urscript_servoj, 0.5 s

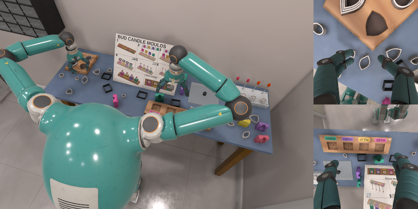R joints 130 103 -67 133 124 -101 -27, 332 -280 211, 0 0 -100, 0 100 0, 126, tips 0 -75 146, 12 74 147, -12 74 147. L joints 111 87 -81 105 -80 83 -11, 506 318 61, 0 0 -100, 58 -81 0, 57, tips 0 37 146, 12 -36 147, -12 -36 146. Torso joints 364. Base. Camera -233 -288 929, 55 8 -83, 18 -98 3
servoj([2.2693, 1.8054, -1.1759, 2.3235, 2.1641, -1.7603, -0.4673]) # right
rq_move(0) # right
set_thumb([0.000, -0.075, 0.146]) # right
set_index([0.012, 0.074, 0.147]) # right
set_middle([-0.012, 0.074, 0.147]) # right
servoj([1.9346, 1.5218, -1.4083, 1.8398, -1.4000, 1.4511, -0.1961]) # left
rq_move(140) # left
set_thumb([0.000, 0.037, 0.146]) # left
set_index([0.012, -0.036, 0.147]) # left
set_middle([-0.012, -0.036, 0.146]) # left
set_torso([0.364])
set_base([0.000, 0.000, 0.0000])

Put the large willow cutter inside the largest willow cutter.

servoj([2.2698, 1.8052, -1.1754, 2.3242, 2.1641, -1.7607, -0.4665]) # right
servoj([1.9486, 1.5567, -1.4561, 2.0127, -1.4124, 1.3917, -0.0081]) # left
rq_move(139) # left
set_index([0.012, -0.038, 0.147]) # left
set_middle([-0.012, -0.037, 0.146]) # left
